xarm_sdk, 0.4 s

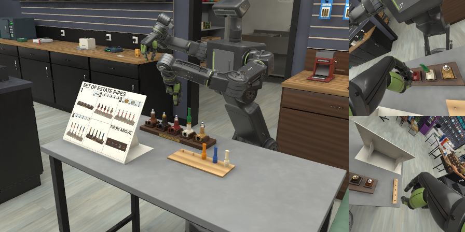R 382 -278 352, 0 0 -100, 100 0 0, 6, tips 15 32 124, 15 62 125, 7 44 74, -10 40 66, -21 39 59. L 442 72 206, -2 2 -100, 74 67 0, 11, tips 15 -33 124, 24 -58 125, 6 -60 125, -10 -43 56, -22 -42 51. Base. Camera 1250 1250 642, -53 -78 -34, -83 56 1
right.set_servo_cartesian([382.1, -277.9, 352.0, -179.8, 0.1, 89.9])
right.set_gripper_position(53)
right.move_thumb(15.4, 32.0, 124.1)
right.move_index(15.3, 62.3, 125.3)
right.move_middle(6.6, 43.7, 74.2)
right.move_ring(-9.6, 39.8, 66.1)
right.move_little(-21.2, 39.3, 59.3)
left.set_servo_cartesian([442.2, 71.9, 205.9, -179.8, -1.6, 131.9])
left.set_gripper_position(94)
left.move_thumb(14.9, -33.4, 123.8)
left.move_index(24.0, -57.9, 125.1)
left.move_middle(5.6, -60.0, 125.0)
left.move_ring(-10.3, -43.2, 55.5)
left.move_little(-21.8, -41.5, 50.8)
base.move(0.0, 0.0, 0.0)

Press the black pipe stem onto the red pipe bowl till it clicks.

right.set_servo_cartesian([382.1, -277.7, 352.3, -179.9, 0.1, 89.9])
right.set_gripper_position(50)
right.move_thumb(15.4, 31.5, 124.0)
right.move_index(15.3, 62.5, 125.5)
right.move_middle(6.5, 43.8, 74.4)
right.move_ring(-9.7, 39.7, 66.0)
right.move_little(-21.4, 39.7, 58.9)
left.set_servo_cartesian([406.8, 19.4, 214.0, -177.2, -1.9, 132.8])
left.set_gripper_position(3)
left.move_thumb(16.7, -51.9, 117.4)
left.move_index(22.0, -48.8, 121.5)
left.move_middle(5.7, -50.7, 120.9)
left.move_ring(-10.6, -43.0, 55.4)
left.move_little(-21.2, -41.1, 51.4)
base.move(0.0, -0.3, 0.0)
